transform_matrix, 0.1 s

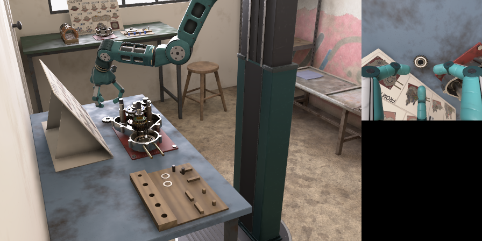R 443 -280 878, -1 1 -100, -28 96 1, 53, tips 0 -34 139, 30 18 139, -30 17 139. Base. Camera 714 1111 1451, -36 -83 -43, -91 41 -3
matrix: -0.960 -0.279 -0.010 0.443 -0.279 0.960 0.013 -0.280 0.006 0.015 -1.000 0.878; gripper: 0.053; thumb: 0.000 -0.034 0.139; index: 0.030 0.018 0.139; middle: -0.030 0.017 0.139
base: 0.000 0.000 0.000

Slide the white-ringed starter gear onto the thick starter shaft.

matrix: -0.959 -0.282 -0.001 0.443 -0.282 0.959 -0.005 -0.281 0.002 -0.004 -1.000 0.852; thumb: 0.000 -0.035 0.139; index: 0.030 0.017 0.139
